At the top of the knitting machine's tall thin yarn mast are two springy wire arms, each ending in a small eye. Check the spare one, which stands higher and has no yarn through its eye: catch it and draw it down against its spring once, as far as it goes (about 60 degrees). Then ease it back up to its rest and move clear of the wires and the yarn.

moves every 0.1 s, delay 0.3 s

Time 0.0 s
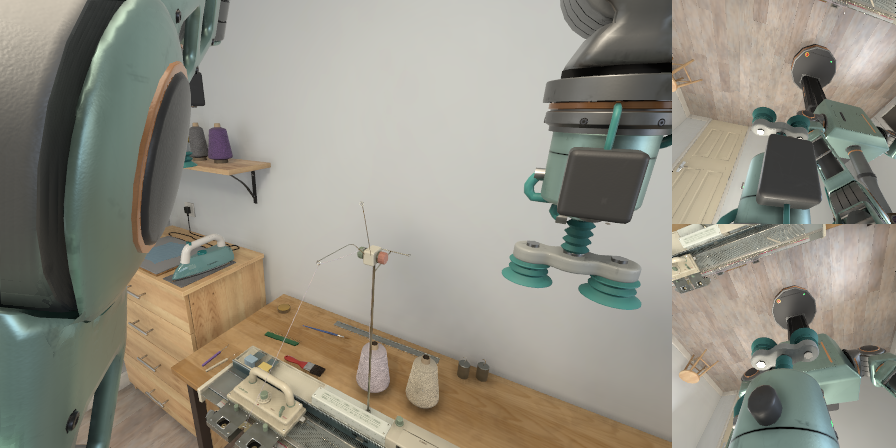C519 R542529302500600499584499445040e568504233 L455514343501600500584500446040e478500275

hold
L505501504
L511503510502500499500
L517505518503500498500
L523506524504500497500
L529508530505500497500e499503522
L533509533505500497500e501506527
L535510535506500496500e500507528
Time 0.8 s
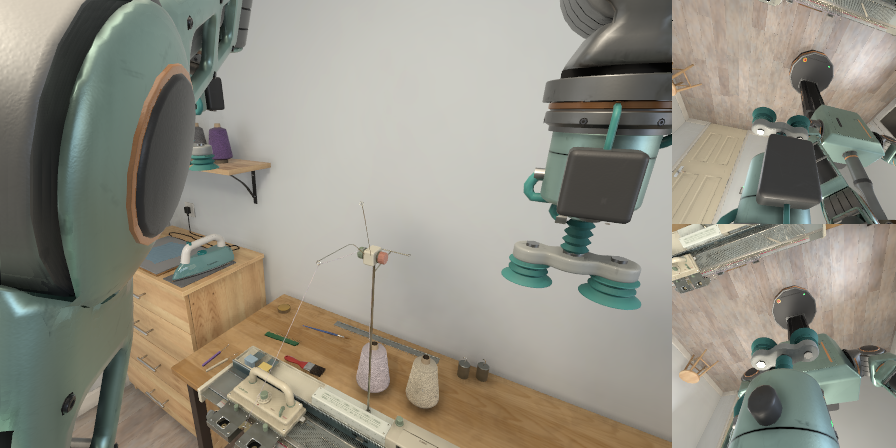C519 R542529302500600499584499445040e568504233 L461515349502600503584500445040e477501277

L534509534506500496500e496506527
L534509534506500496500e496508528
L533509534506500496500e497509528
L533509534506501496500e498510528
L534509534506500496500e502513529
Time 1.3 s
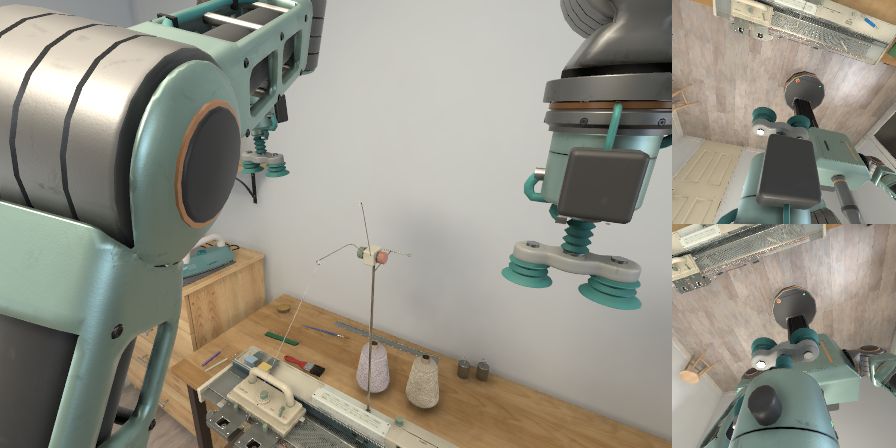C519 R542530302500600499584499445040e568504233 L479520367508599513584500446040e476503291

L536509535506500496500e509519531
L535509535506500496500e514523532
L535509535507500496500e517527532
L535510535507501496500e518530532
L533515533505501496500e517532530
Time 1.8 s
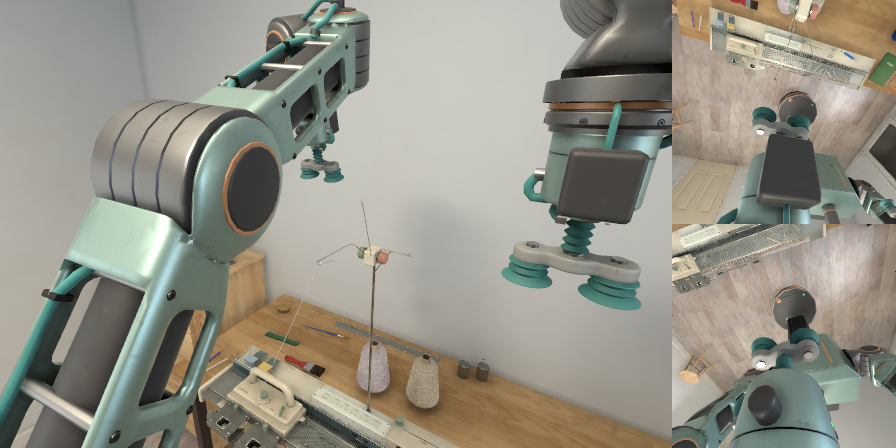C519 R542530302500600499584499445040e568504233 L498525386515596523584500445040e478511307

L531521532503500497500e516535529
L526524527502500499500e514532523
L521526521e510524515
L515524514e505512507
L510518509e503505503
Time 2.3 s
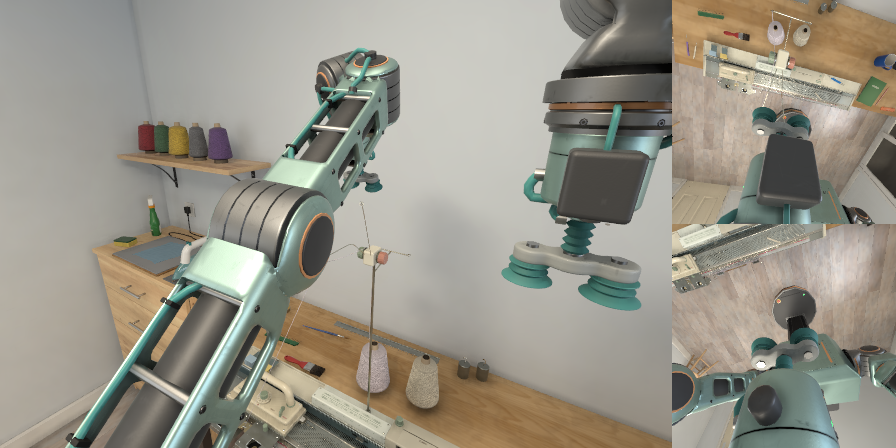C519 R542530302500600499584499445040e568504233 L515534404520593530584500445040e487528324

L506510504
hold
R500500500
L500500500
hold
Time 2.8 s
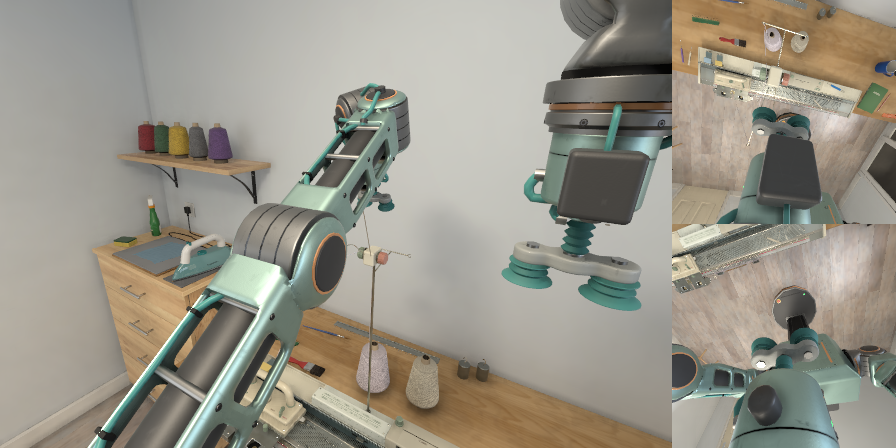C519 R542530302500600499584499445040e568504233 L521544410520593531584500445040e490535329

hold
L498501498
L495503496500501500500
L493504493
L492505490
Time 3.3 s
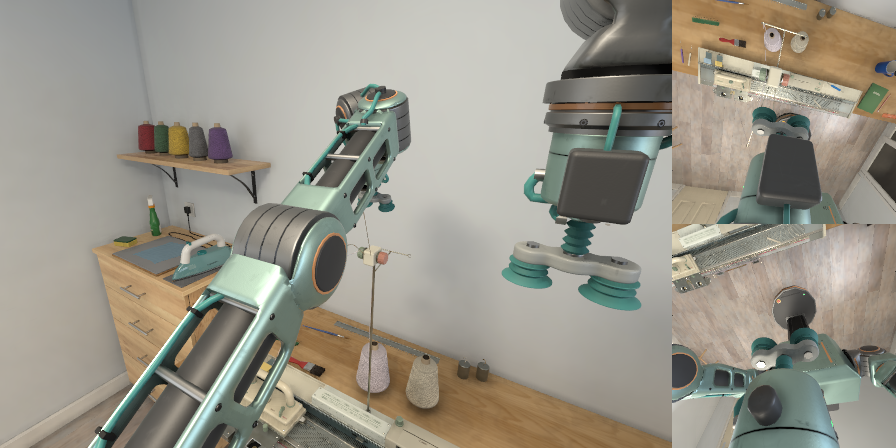C519 R542530302500600499584499445040e568504233 L521544410520593531584500445040e490535329

L492505490502500499500
L492506491503500498500e487489497
L490511492501499499500e467482499
L491512492502499499500e443478503
L495502491506501497500e433483506
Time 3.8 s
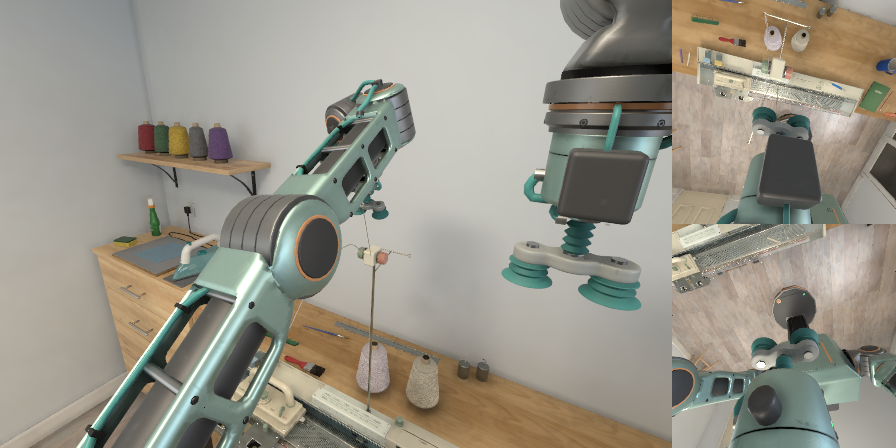C519 R542530302500600499584499445040e568504233 L518547406522592533583500444040e488531327

L497496490508501495500e440492506
L496501490509501494500e439500506
L494508488512501492500e431507506
L493512486514500490500e431511502
L491515486513500490500e441515501
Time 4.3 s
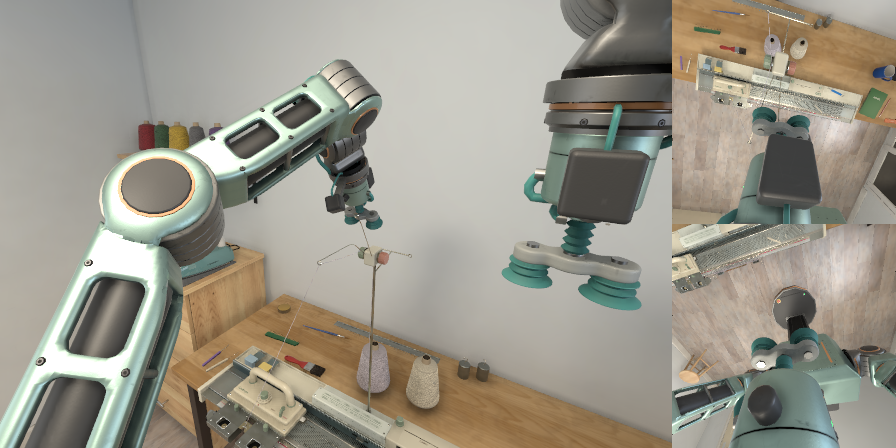C519 R543530302500600499584499445040e568504233 L515550401527587541583500444040e461523329

L491517487513501490500e450520502
L493518488513501490500
L494519489514501490500
L495519491514501490500
L496519492513501491500
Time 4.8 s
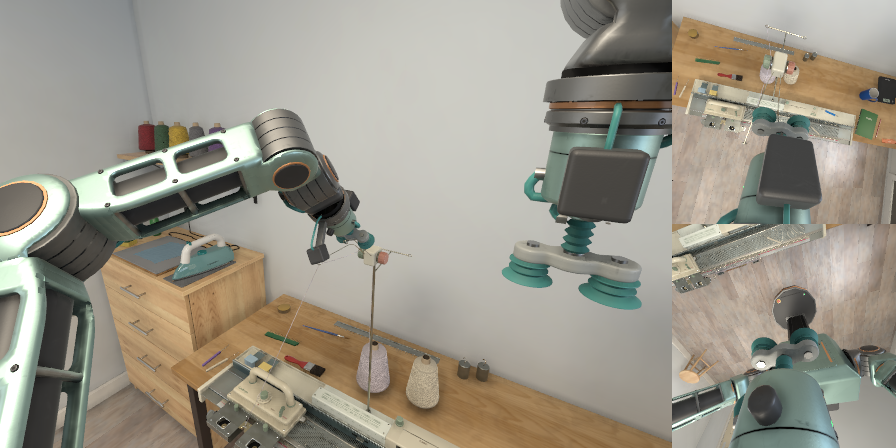C519 R543529302500600499584499445040e568504233 L510556395539570560583501445040e428530330

L496518493512500491500
L496518494512500492500
L497518496511501493500
L499515497510501493500
L499513498508500494500
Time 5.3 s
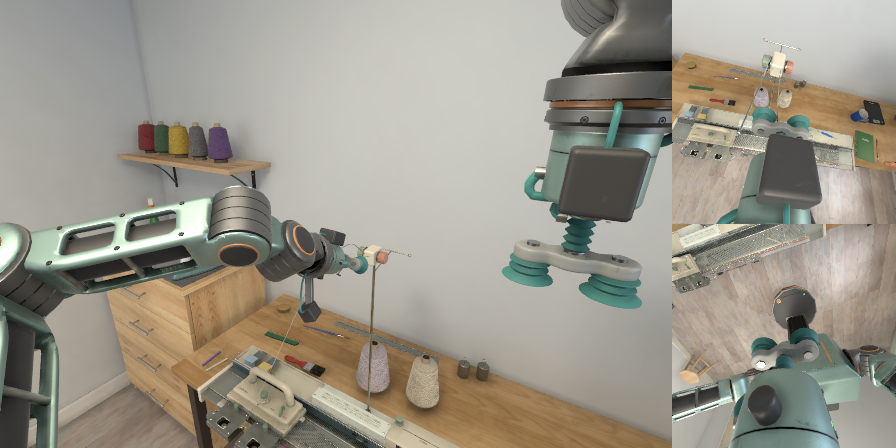C519 R543529302500600499584499445040e568504233 L507567390551541576583500444040e411543331

L499511498507500495500
L499509499505500496500
L499510499503500498500
L499509501503500499500
L500509501502500499500
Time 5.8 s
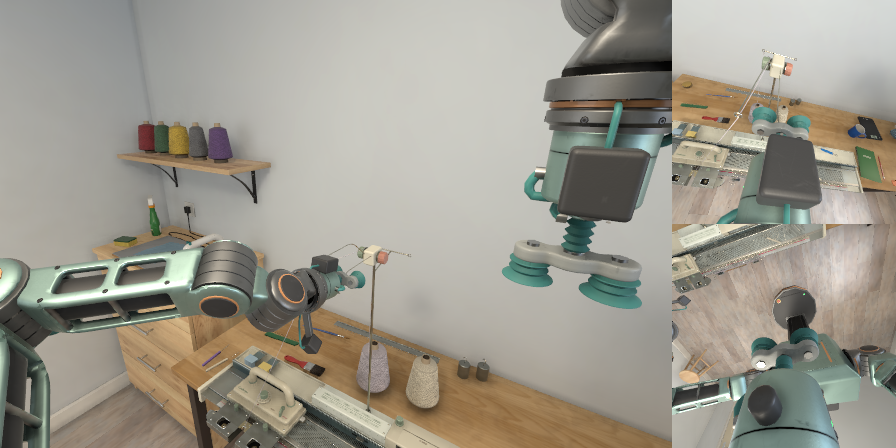C519 R543529302500600499584499445040e568504233 L506573388555522581583500444040e403555333

hold
hold
hold
L500502502497501503500
L501497503493501506500
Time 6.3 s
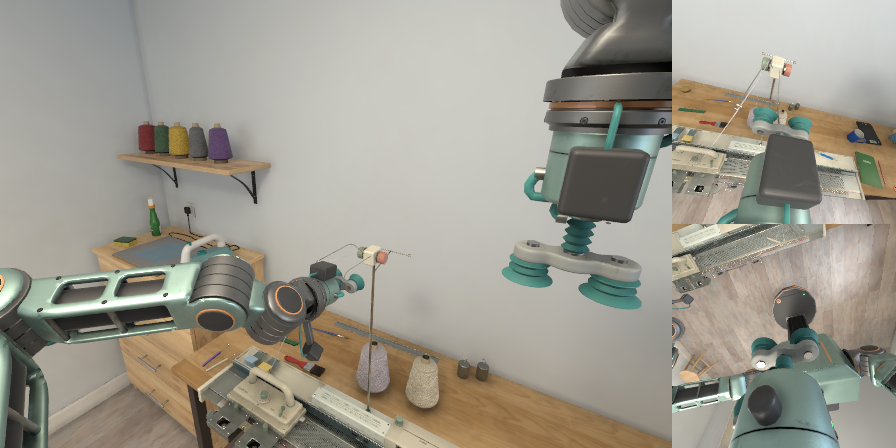C519 R542529302500600499584499445040e568504233 L506574388555517582583499445040e402558334

L501490504491500506500
L501486504491500506500
L501483503489500508500
L502481504488500509500
L502481505487500509500e521475498
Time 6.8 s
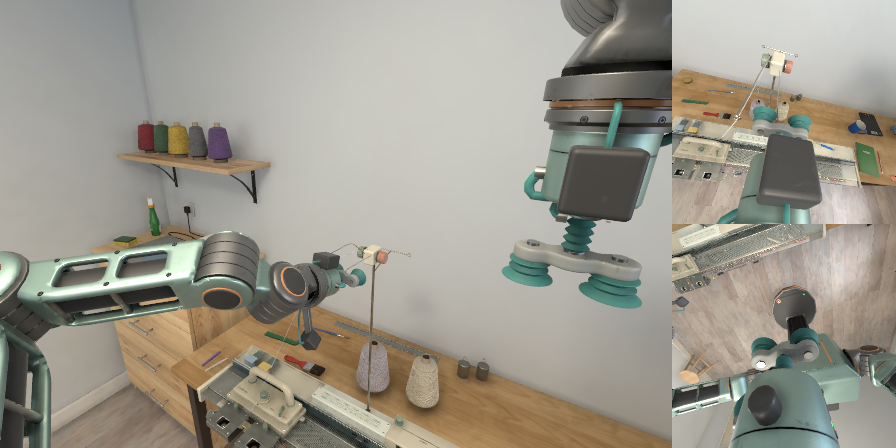C519 R542529302500600499584499445040e568504233 L507572389554528580583500444040e404552332

L503481505487499509500e523476499
L504481506487499509500
L504481507487500509500
L505481508486500510500
L506481510486500510500
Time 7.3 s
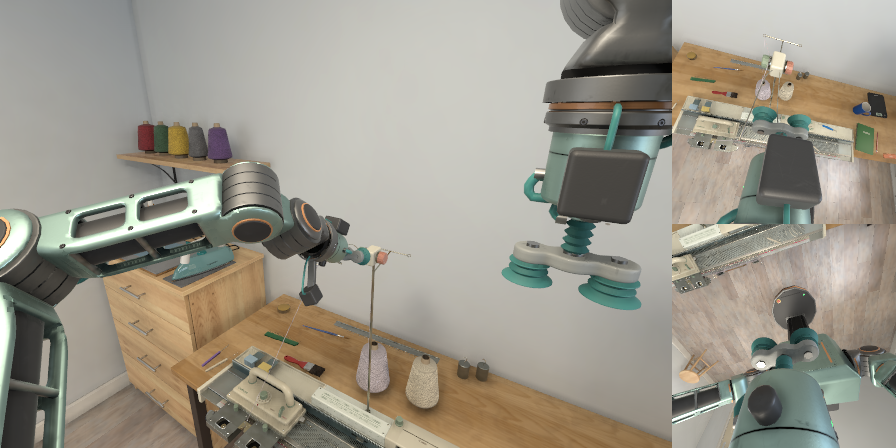C519 R542530302500600499584499445040e568504233 L508562392546555569583500444040e414539331

L506483510486500509500
L506485510487500509500
L506486510488500509500e557480489
L506488509489500508500e560484486
L505489508491499506500e560491488
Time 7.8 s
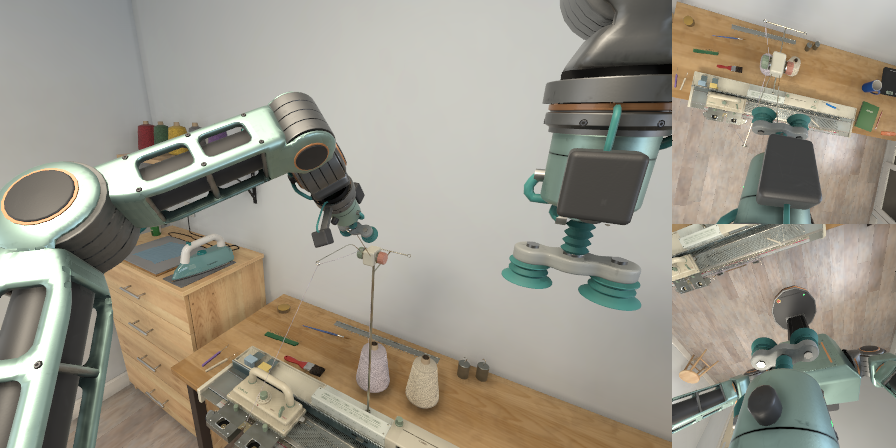C519 R542530302500600499584499445040e567504232 L512553398535579551583500444040e435526329

L505490507492499505500e559499490
L503492507494500505500e555507494
L503492505496500504500
L503492503497500502500
L503493502
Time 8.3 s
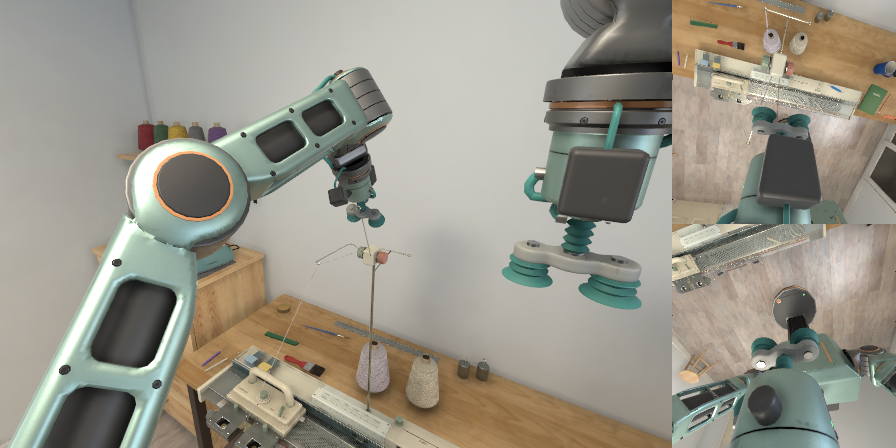C519 R542530302500600499584499445040e568504232 L516549403524591535583499444040e467520324

L502494502500500501500
L502497503500500501500
hold
hold
hold
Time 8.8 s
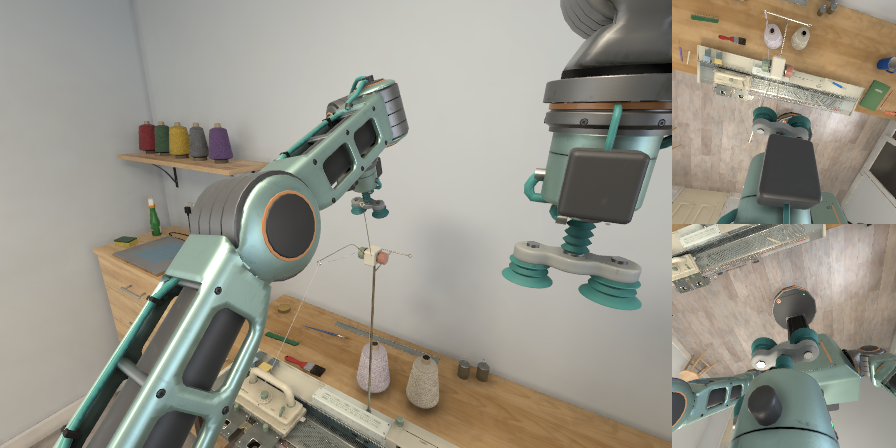C519 R543530302500600499584499445040e568504233 L518546406521593531583500444040e483526324

hold
L500499499
hold
L502496504
L505490510
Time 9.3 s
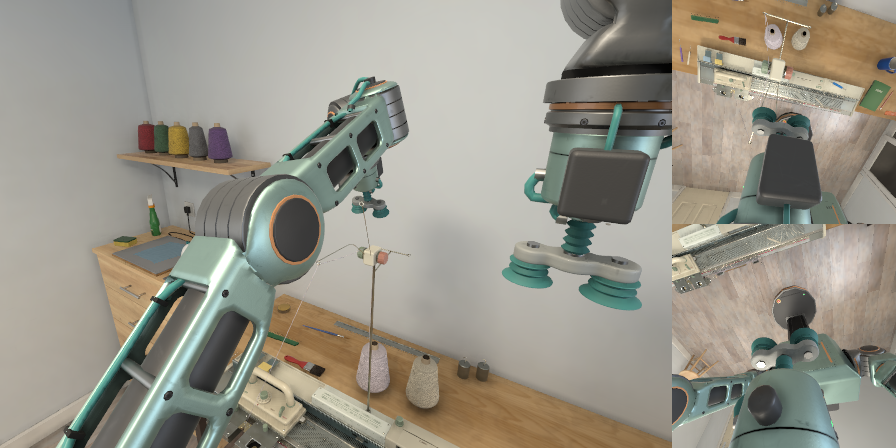C519 R543530302500600499584499445040e568504233 L518546406521593531583500444040e484526324

L502482506
L492475494
L480473481e488479485
L470478470e479468476
L466486464
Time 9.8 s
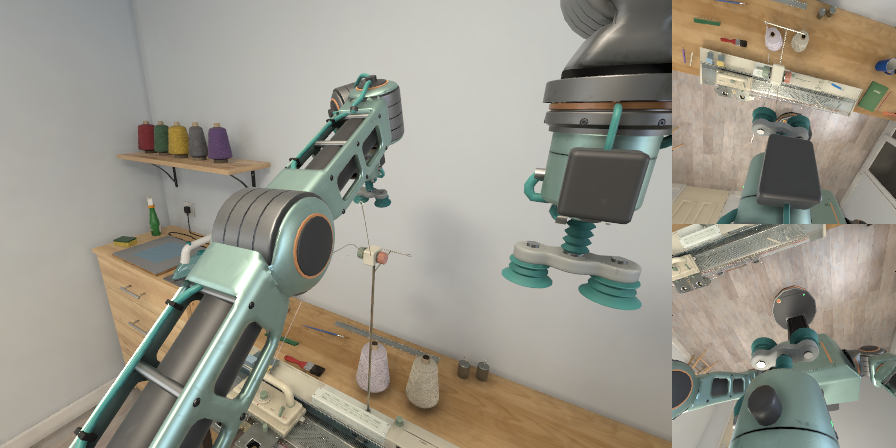C519 R542530302500600499584499445040e568504232 L519540408520593531583500444040e487530326

L465492463
L465495464e445467469
L465497465e440472468
L467497466
L471496469
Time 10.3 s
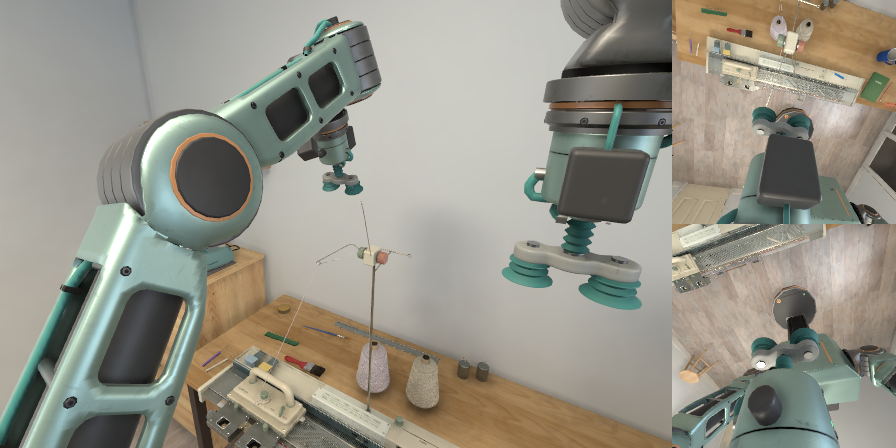C519 R542529302500600499584500445040e568504233 L502531392522592532583500444040e472513314

L478496475
L485498483
L491499490e490500499
hold
L500501500
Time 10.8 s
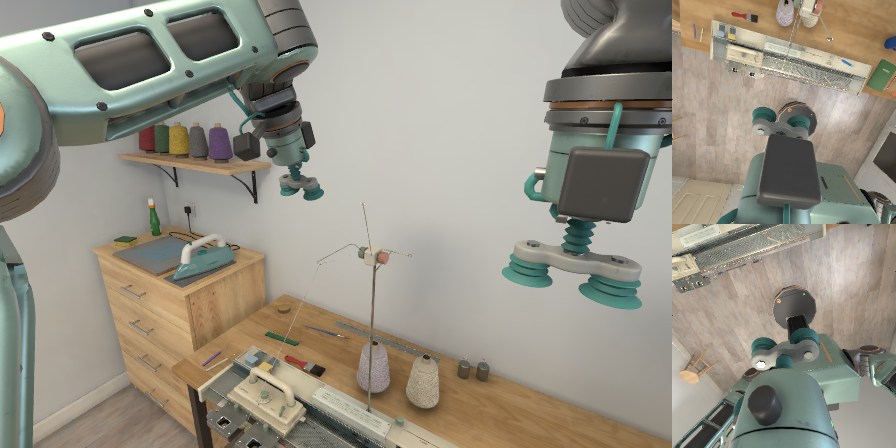C519 R543529302500600499584499445040e568504233 L487529376521592532583500444040e446504300

hold
hold
hold
hold
hold
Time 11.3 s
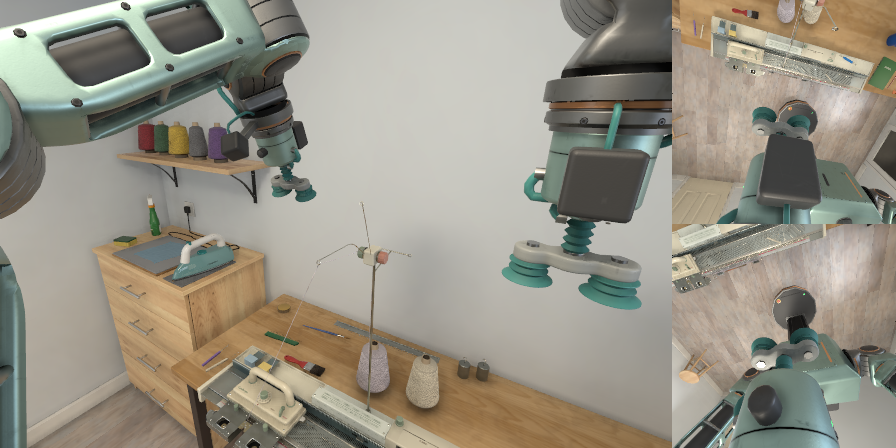C519 R542529302500600499584499445040e568504233 L485529374521593531583500444040e442504299

L500500500
hold
hold
hold
hold
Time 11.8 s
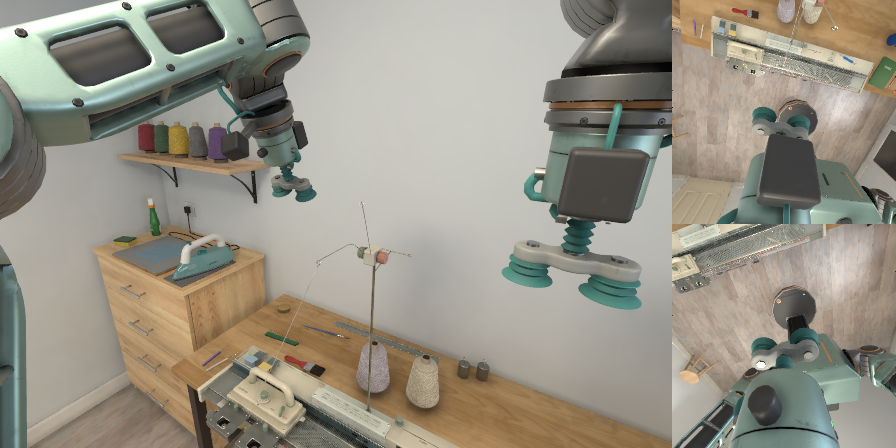C519 R542529302500600499584499445040e568504233 L485529374521593531583500444040e443504299

hold
hold
hold
hold
hold
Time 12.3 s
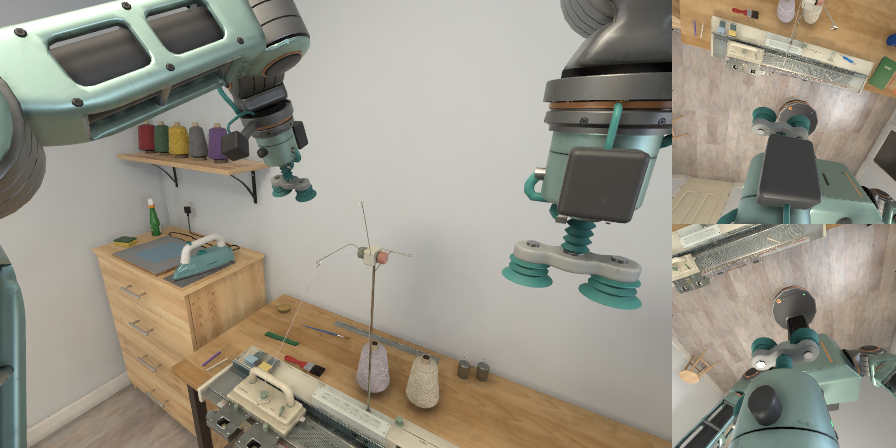C519 R542529302500600499584499445040e568504233 L486529374521593531583500444040e443504299

hold
hold
hold
hold
hold
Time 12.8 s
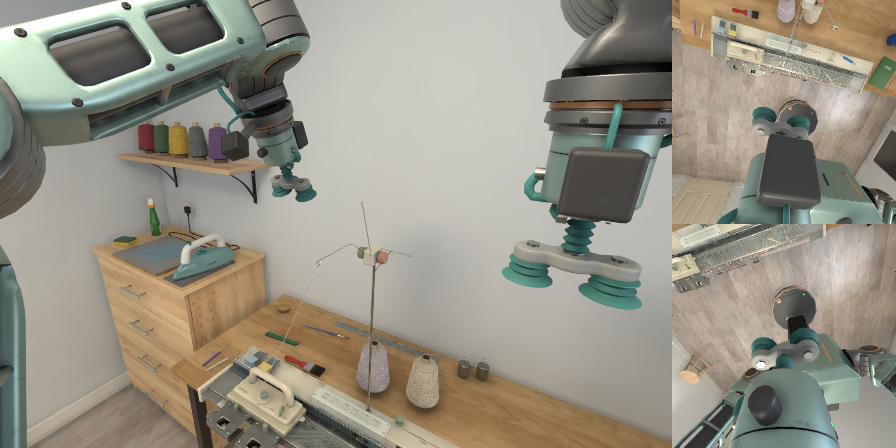C519 R543529302500600499584499445040e568504233 L486529374521593531583500444040e443504299

done
